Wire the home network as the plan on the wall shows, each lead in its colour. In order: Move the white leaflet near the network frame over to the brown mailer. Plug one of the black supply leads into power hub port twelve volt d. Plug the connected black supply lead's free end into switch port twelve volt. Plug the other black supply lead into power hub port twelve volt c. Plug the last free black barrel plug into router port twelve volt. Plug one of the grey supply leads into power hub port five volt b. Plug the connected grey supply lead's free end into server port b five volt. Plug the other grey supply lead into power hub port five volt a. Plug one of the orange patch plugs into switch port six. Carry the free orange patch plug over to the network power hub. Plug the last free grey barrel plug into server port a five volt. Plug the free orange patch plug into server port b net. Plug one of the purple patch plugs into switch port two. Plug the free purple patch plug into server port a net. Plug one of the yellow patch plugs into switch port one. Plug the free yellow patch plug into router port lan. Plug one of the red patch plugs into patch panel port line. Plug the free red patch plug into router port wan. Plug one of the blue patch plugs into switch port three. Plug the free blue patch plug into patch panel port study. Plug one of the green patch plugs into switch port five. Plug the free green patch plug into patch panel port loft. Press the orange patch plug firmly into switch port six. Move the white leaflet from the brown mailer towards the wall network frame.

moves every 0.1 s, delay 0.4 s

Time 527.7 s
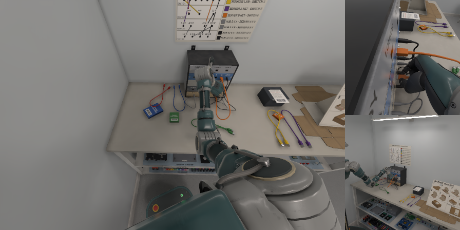C555 R563634394501586551595515473000t511544621i515565626m506546563r490543556l478542551e535620299

hold
hold
R499498501t509521490i506466486e505501499
R501499498503499500500t502504499i501494499
R502500497508498498500t500499500i500501500
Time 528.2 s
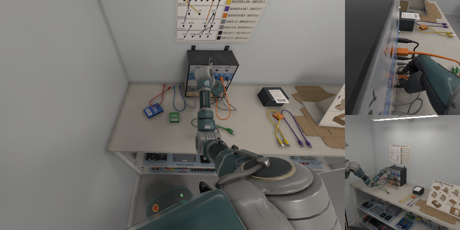C555 R563635394501586551595515473000t511544621i515565626m506546563r490543556l478542551e536620299

R502501497513496496500t500501499i499501500
R503502496516495495500e515516471
R504502495517496494500e518515470
R503502496517496494500t502502500
R501502497517496494500t502503499
R500502497517496494500t503504499
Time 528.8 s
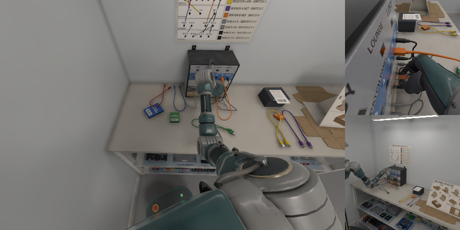C555 R564635393502581559596514477000t510541622i515567626m506546563r490543556l478542551e538624293

R500502497517496494500i500498500
R501502498517496494500t503506498i500497500
R502502498517496494500
R502502498517496493500t503507498
R502502499516496494500t504505498i500500499
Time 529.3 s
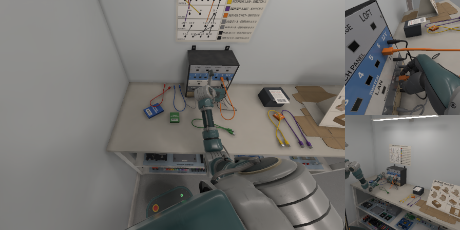C555 R565635393504560580599509488001t509540622i515566626m506546562r490543556l478542551e545630279

R501502499510497496500i500502499
Rt505505497
hold
R502498499
R501499490i500499500
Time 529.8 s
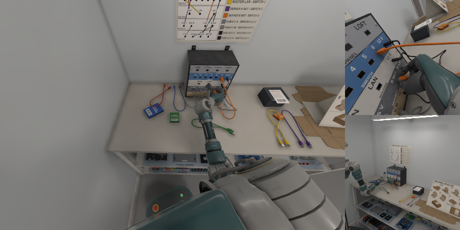C555 R565636393503535594600501497000t509540622i515565626m506545562r490543555l478542551e548633268

R501500483501501500500t503506497e505502486
R501501484e505502488
Rt500503498e503501495
Rt498494502m500500502r500499502l500499501
Rt501488506i501497500m500498512r500497511l501497509
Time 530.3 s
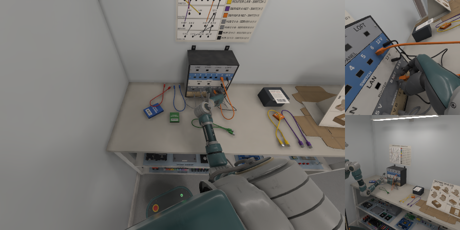C555 R565636392502531595600500498001t513540621i515566625m506546562r490543555l478542551e549634265

Rt501491506i501495500
Rt501497503i500495500
Rt500503501i500495500
R500499499t500505500i500495500
Ri500494500
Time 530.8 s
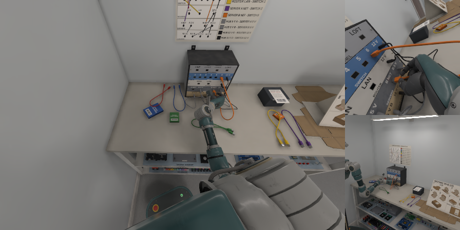C555 R565636388502531595600500497000t514539621i515565626m507544567r490541559l478540554e550634262

Rt500504500i501494500
Rt500504500i501494500
Rt500505500i501494499
R499499501t500505500i501494498
R500499504t500506499i501494498
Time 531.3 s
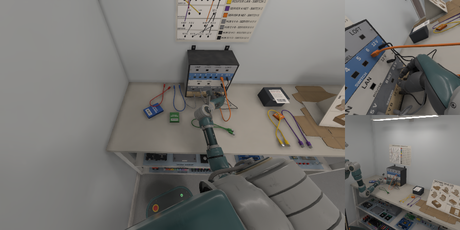C555 R565636388502531595600500497000t515539624i516557626m507543574r490540566l479539560e550634262

R500499505t501507498i501493498r500500499
R500498504t503521491i504479491m500500498r500501498l500500498
R499498502500501500500t505535480i507464479m500500497r500500497l500500497
R498498502t507544470i510455468m500500497r500500497l501500497
R498500502500501500500t508543471i510456468m500500497r500500497l501501497
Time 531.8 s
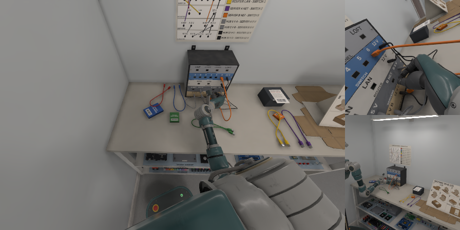C555 R565636389502531595600500497000t514542626i517553626m507543574r490540566l479539560e550634263

R499501502500501500500i510456468m500500497r500500497
R500501501500501500500t512531478i507473477m500500497r500500497l500500498
R501500501500501500500t512527482i505480484m500500497r500500497l500500498
R501498501500501500500m500500497r500501497l500500498
R500497501500501500500m500500497l500501498
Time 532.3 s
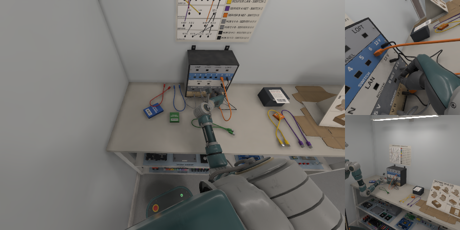C555 R565636391504531595600500496000t509554619i519537620m506544570r490540562l479539556e548634266

R498497501500501500500t512526484i505480483m500500498r500501498l500501498e501498505
R498498501t511524485i503486487r500501498e504498505
R499500501501501500500m500498499l500501499e505498504
Rm500498499r499501499
R500501497500499500500i503488489m500498499r499502499
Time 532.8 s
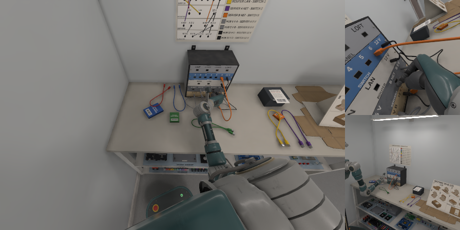C555 R566636392505531595600500494000t509561615i521527614m506549568r490541558l479540553e548633267

R500499494500497500500t509523485m500498499
R500499492500496499500m500498500
R500498492i503489490m500498500
R500499495500498500500t505511493i500500499r500499502l500500501
Rt505486505i496522510m501495503r500499503l501498505
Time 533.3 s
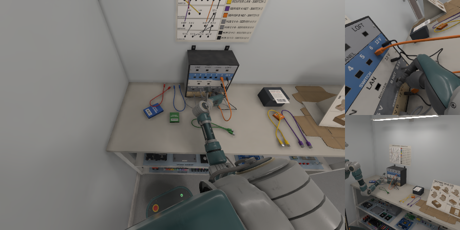C555 R565636393506531595600500494000t510562616i522525612m506551568r490542556l478542551e549633268

Rt503470508i494534512m501494506r500498508
Rt503469508i494538513m500495505r500499505l501498506
Rt503475506m500497502
Rm500498500r500500502l500500502
Rt504494501r500500502l500500502
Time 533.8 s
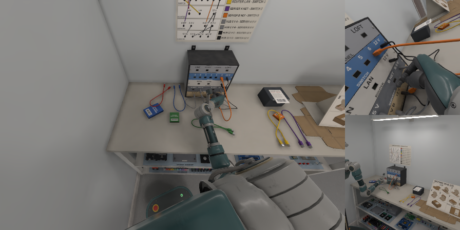C555 R565636391502531595600500498000t510561616i521527613m506550570r490542558l478541553e551633265

R499499497t503498500r500500502l500500501
R499497490
R499495483r500499501
R500494477
R499495477
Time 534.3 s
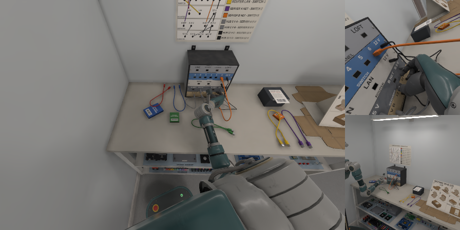C555 R565636391502531595600500498011t513529625i516565626m506544574r490541564l478539559e551633265

R499497484
hold
hold
hold
hold
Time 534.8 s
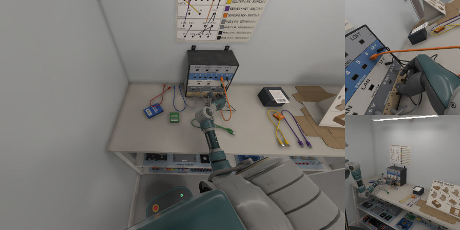C555 R565635383502531595600500498011t515528624i515565626m506544574r490540566l478539560e552634257

hold
hold
R499502499496500500500t500498500i500502500
R498504499492500500500e504499506
R498505499488500500500t500499500e504499509
R498506498485500500500e502498511
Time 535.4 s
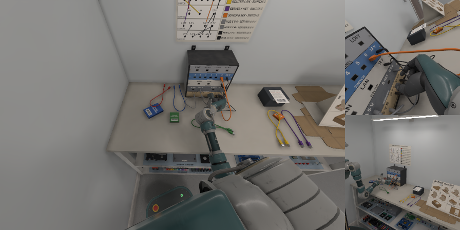C555 R565634381502531595600500498011t515528624i515565626m506544574r490540566l478539560e552634256

R497507498484500500500e500498513
R497508499484500500500e499498514
R497508499484500501500e498498516
R497507499485500501500e498497516
R498505499487500500500e498497515
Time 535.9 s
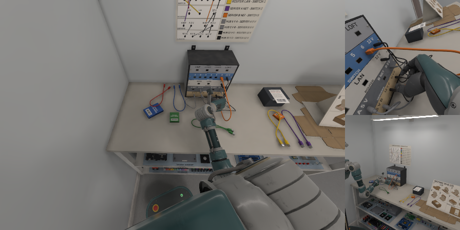C555 R564638381502548588600500498014t515527624i516567626m506544574r490540566l478539560e553634259

R498504499490500500500e499498512
R499502499
R499501499498500500500
hold
hold
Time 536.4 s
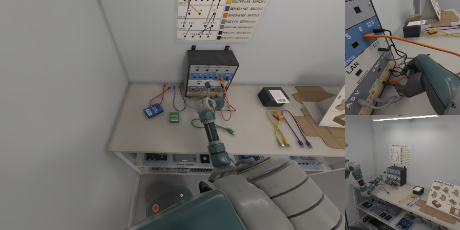C555 R563643380501569573600500498014t515527624i516567626m506544574r490540566l478539560e552633266

R503503501501498501500t500501500i499499500
R508508504501495503500
R512513506501492504500
R513514508501491505500
R510514508501492505500
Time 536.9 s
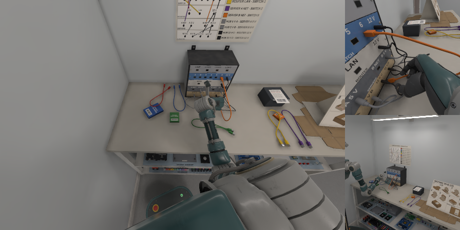C555 R563643380501571570600500498014t515527624i516567626m506544574r490540566l478539560e552633268

R505511509501494503500
R500509508i500501500
R496507509
R494507510
R494507511500499501500i500504501
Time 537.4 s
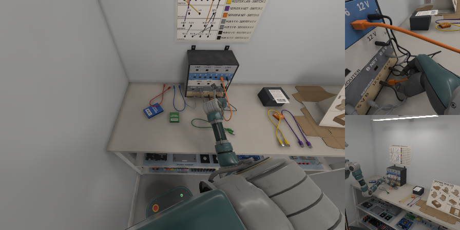C555 R568650385487570571599508511012t515528624i515565625m506544574r490540566l478539560e558632266

R494507510
R494506509i500504501
R494505508i500505501
hold
Rt501499500i500505501
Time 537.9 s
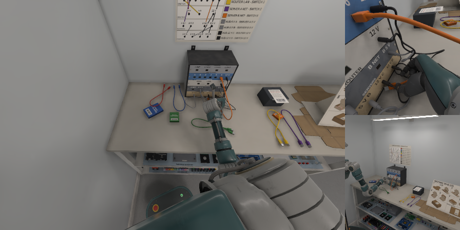C555 R567652389485569571599508513011t515528624i515564625m506544574r490540566l478539560e557631270

Rr500500501
hold
R496504506499496500500t501500500i500502500e507497503
R496504505498492499500t502507499i501494499m500500499r500500499l501500499e514496501
R497503504496487497500i501493499m500500498r500500498l501500498e521494498
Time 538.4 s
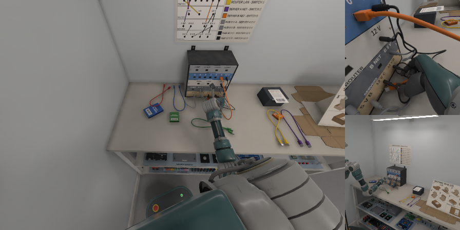C555 R567652390486569571599508513012t514528624i515565625m506544574r490540566l478539560e557631271

R497501503495483496500r500500497e526492497
R496500502495480495500t500504499m500500498
R495499501495480495500t500504499i501496499r500501498l500501499
R494499502495480495500t499497501i499505501m500500502r500500502l500500502
R494499502495481495500t501509497i502491497m500500501r500500501l500500501
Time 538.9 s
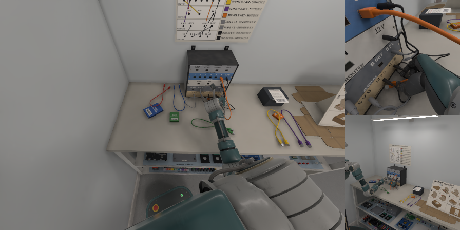C555 R567653389480572567597505523005t516533623i516562624m506544573r490540565l479539558e561630270

R494500503496485496500t502522491i504477491m500500498r500501498l500500499
R493503505t503528487i505472487r500500497l501500497e513491505
Rt499491503i499506502m500500502r500500502l500500502e505496505
R490503503t499500501i500498500m500500502r500500502l500500501
Rt500507498i501491497m500500498r500501498l500501498
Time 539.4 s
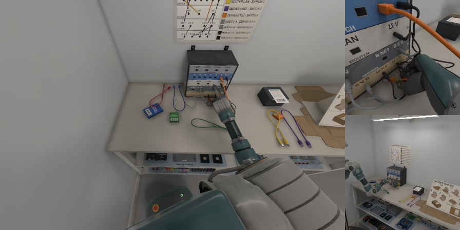C555 R567652387469579553586500551000t516540622i516559623m506544572r490540565l479539558e575624268

Rt499490502i499504502m500500502r500500501l500500501
Rt499487503m500500502
Rt499486503i499505503r500500502l500500502
Rt500495501m500500501r500500501l501500501
R495503503t500500501
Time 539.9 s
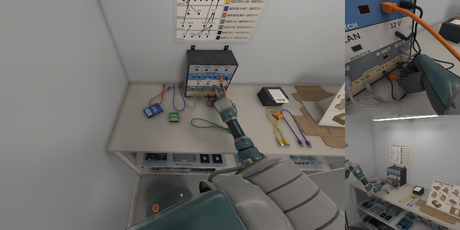C555 R567653387468580551584499554000t516543622i516559623m507544571r490541563l478540557e578622268

R500502499t500503500i500498500
R501502498t500507500i501492500
Rt500507499i501492499
Rt500506499i501491499
R495502501500498500500t500505500i501496499
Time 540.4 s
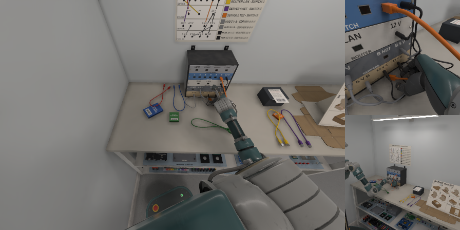C555 R567652387468580551584499554009t515530625i515564626m507543574r490540566l479539560e579622268

hold
Rt500504500
R497501499t500506500
R500501497t500506500
R504500493
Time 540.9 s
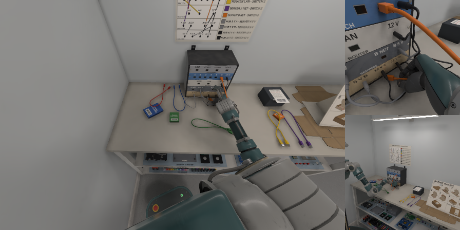C555 R568652386467580551584499555000t515539625i516558626m507543574r490540566l479539560e580621266

R507498491t500504498i501492498
R509496489t501513495i502484495m500500498r500500498l500500498
R510493488t502519493i504478492m500500497r500500497
R509488487t502522492i504478492m500500497r500500497l501500497
R507484486m500500497r500500497
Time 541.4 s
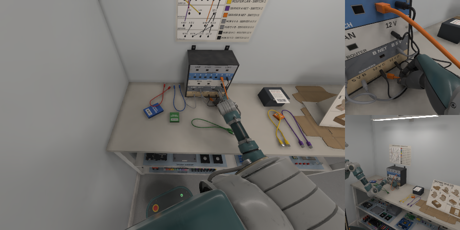C555 R569652384467580551583499556000t515543625i516560627m507544574r490540566l479539560e582621264

R505483487m500500497r500500497l501500497
R503485489m500500497r500500497e510492494
R501490493m500500497r500500497l500500498
Rm500500497r500501497l500500498
Rm500500497l500501498
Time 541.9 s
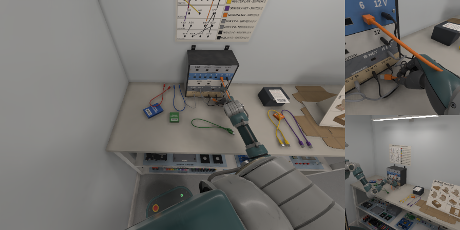C555 R574647378467580550583500556000t521541626i523557627m507544570r490540562l479539556e586619259

Rm500500497r499501498
Rm500501498l500501499
Rm500501498r500501499l500501499
R498499499500501500500l500501499
R494499498500505500500r500501499
R489500496499510500500r499501499l500501499
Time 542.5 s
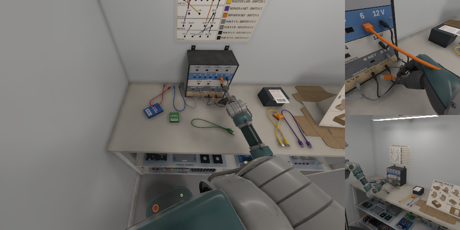C555 R574644376467580550583500556000t521541626i524557627m507544564r490541557l479540552e589617257

R483500495499515500500
R480499495499517500500
R479500495500518499500
R480500494500518499500
R480501492499516500500e472512510
R480501488499512500500e479508505
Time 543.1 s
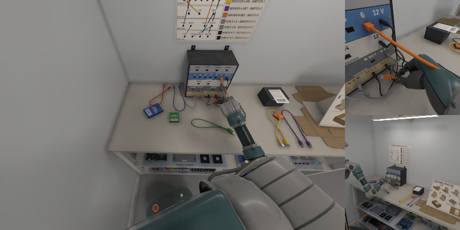C555 R571645375473580553589500545000t521541626i524557627m507545563r490543556l478542551e582622258

R482502483
R483503480500500500500
R485505479500498500500
R487507481500497500500
R490508484500496500500
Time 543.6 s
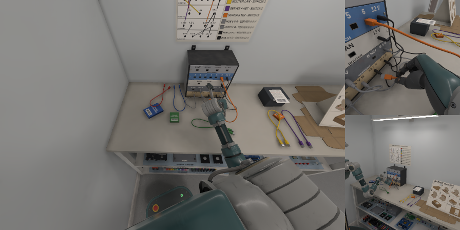C555 R562645372489581558598500518000t521541626i524557627m507545563r490543556l478542551e567629263

R492509486500495500500
R494511488500494500500
R494511489500494500500e509497486
R495509491500496500500e509497489
R496506493500497500500t496521492
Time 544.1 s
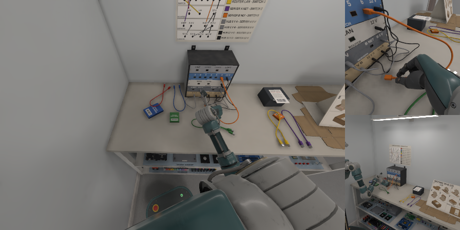C555 R555648363488581557598500520000t521541626i524557627m507545563r490543556l478542551e564631255

Rt496513495i495486494m500500503r500499502l501499502
Rt495499498i493498497m500498507r500499504l501499503
Rt496491498i494505498m500498508r500498508l501498507
Rt498489499i497505499m499499508l500499504
Rt499489500i498505500m500500502r500500504
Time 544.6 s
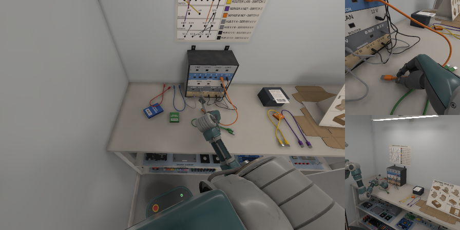C555 R552653358483581556596500528000t521541626i524557627m507545563r490543556l478542551e567630248

Rt500496500i499502500m500500502r500500502l500500502
Rm500501502r500500502
R500498498t501498500i500504500
R500490497501499500500t500497500
R501482495501498500500l501499501
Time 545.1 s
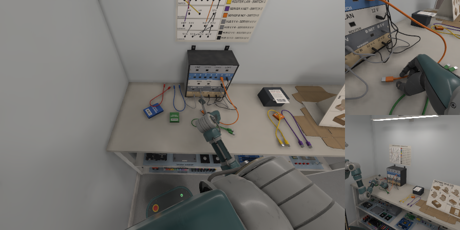C555 R552653358483581556596500529006t515531624i515562625m506543573r490540564l478540557e568630248

R502478495500497500500
R502480496
R501487497
hold
hold
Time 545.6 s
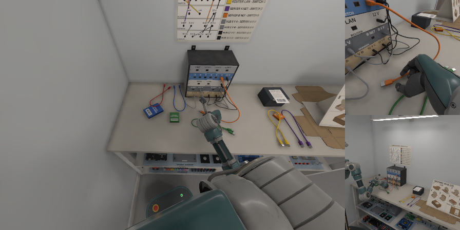C555 R552649357482581556595500530012t515528624i515566625m506544575r490540566l478539559e569630247

hold
hold
hold
R499500500
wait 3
R508494493499495498500
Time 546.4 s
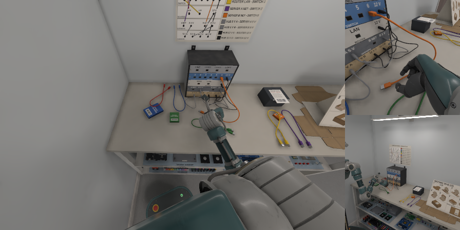C555 R553644356481581556595500532013t515527624i515566625m506544575r490540566l479539559e570629248

R516489488497490496500e531484489
R519487489498485497500e540477486
R517490493499483499500e540474485
R513493497500481501500
R511494499501481502500
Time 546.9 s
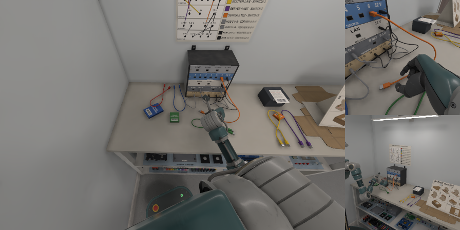C555 R555643355480582554593499536013t515527624i515566625m506544575r490540566l479539559e572628247

R511495500502480502500
R511496501502480502500
R508497502501481502500
R504499504501482502500e530464504
R496503508501487501500
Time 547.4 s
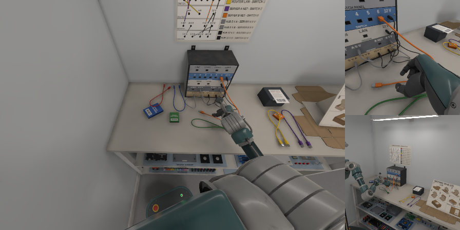C555 R562639352465582545578499563013t515527624i515566625m506544575r490540566l479539559e590616240

R487507511501492501500
R480510513
R478511514
R481510512
R486508508
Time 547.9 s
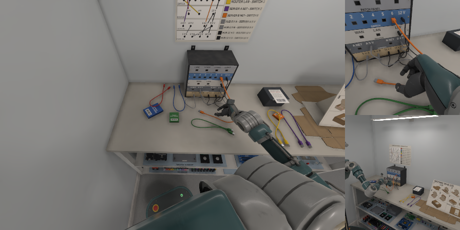C555 R563640354451580534556500583013t515527624i515566625m506544575r490540566l479539559e604600240

R492504504
hold
hold
hold
R495504502501499502500
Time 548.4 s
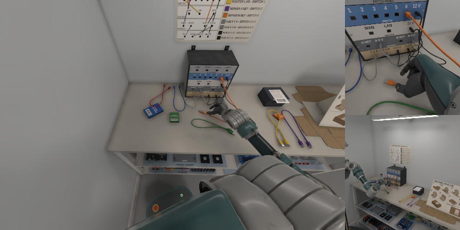C555 R554644360450580533555500584013t515527624i515566625m506544575r490540566l479539559e600606247

R489509505502498503500
R485514507502498504500
R485514507503498504500
R490513505
R494511502
R498509500
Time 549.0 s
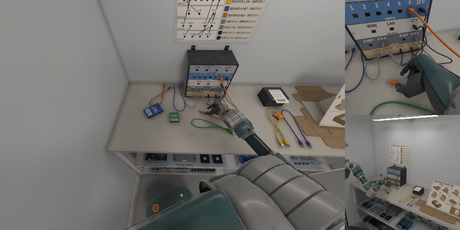C555 R551647362447578534554500584013t515527624i515566625m506544575r490540566l479539559e598608249

R499508499
R500507499
R500504499
R499504499
R499504499500500500500
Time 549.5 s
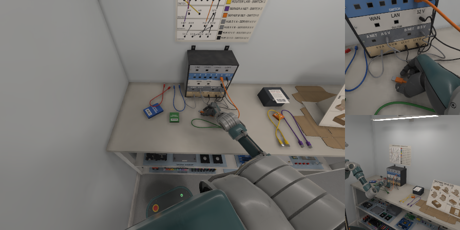C555 R547653364444576535552500585013t515527624i515566625m506544575r490540566l479539559e594613250

hold
Rt497499501
R499503499
R499502499i499501501
R499501500t497502500i499499500
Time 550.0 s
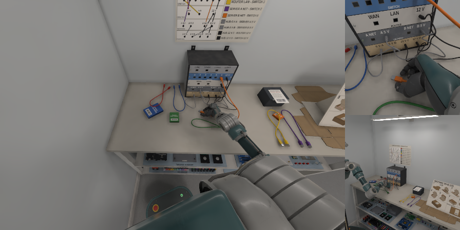C555 R548654364444575535552499585013t517528624i516566625m506544575r490540566l479539559e594613250

Rt498505500i500495500
Rt498506500i500494500
Rt499506499
Rt498507499i501494500
Ri501494500
Rt499501499i501497499
Rt500510497i502489496m500500498r500500499l500500499
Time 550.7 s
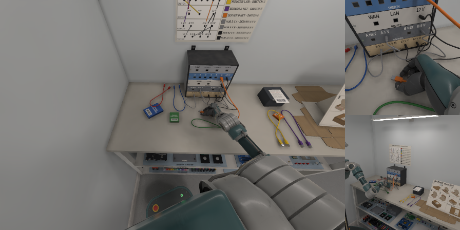C555 R548654364444575535552500585008t517531625i515562626m506544574r490540566l479539559e594613250

Rt500519493i503480492m500500497r500500497l500500497
Rt501525490i504476489m500500497l501500497
R499500499m500500497r500500497e504496502
R501496498t501526489i504476489m500500497r500500497l501501498e507494501
R503490497m500500497l501501498
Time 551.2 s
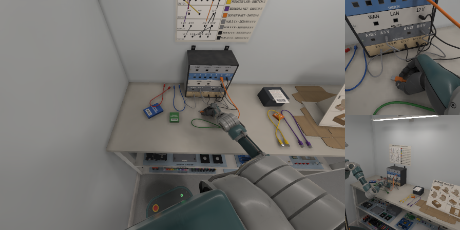C555 R548654364444575535552499585002t517534624i516559626m506544574r490540566l479539559e594613250

R507484495t501518494i502482493m500500497r500500497l500500498
R510482493t502511497i499489496m500500497l500500498
R513486491t504511497m500500497r500501497l500500498
R513491490t504512496m500500497l500501498
R512495491m500500497r500501498
